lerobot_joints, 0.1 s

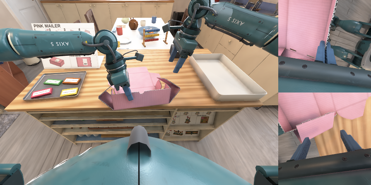R joints 97 36 -85 83 -78 94 -43, 521 -159 1006, -1 17 -99, 100 2 -1, 79. L joints 101 32 -98 107 -64 73 -9, 373 36 953, -22 -29 -93, -95 -14 27, 3. Torso joints 347. Base. Head 0 48. Camera 108 0 1273, 67 0 -74, 0 -100 0
{"right_j1.pos": 97.2, "right_j2.pos": 36.4, "right_j3.pos": -84.7, "right_j4.pos": 83.0, "right_j5.pos": -78.2, "right_j6.pos": 93.5, "right_j7.pos": -42.9, "right_grip.pos": 72, "left_j1.pos": 100.7, "left_j2.pos": 32.3, "left_j3.pos": -98.2, "left_j4.pos": 107.4, "left_j5.pos": -64.3, "left_j6.pos": 72.8, "left_j7.pos": -9.2, "left_grip.pos": 2, "t1.pos": 347.3, "forward.pos": 0.0, "left.pos": 0.0, "turn_left.pos": 0.0, "pan.pos": -0.1, "tilt.pos": 48.1}

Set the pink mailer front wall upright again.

{"right_j1.pos": 97.2, "right_j2.pos": 36.4, "right_j3.pos": -84.7, "right_j4.pos": 83.0, "right_j5.pos": -78.2, "right_j6.pos": 93.5, "right_j7.pos": -42.9, "right_grip.pos": 72, "left_j1.pos": 100.9, "left_j2.pos": 33.3, "left_j3.pos": -100.1, "left_j4.pos": 110.7, "left_j5.pos": -72.3, "left_j6.pos": 69.5, "left_j7.pos": -9.8, "left_grip.pos": 0, "t1.pos": 347.2, "forward.pos": 0.1, "left.pos": 0.0, "turn_left.pos": 0.0, "pan.pos": -0.1, "tilt.pos": 48.1}
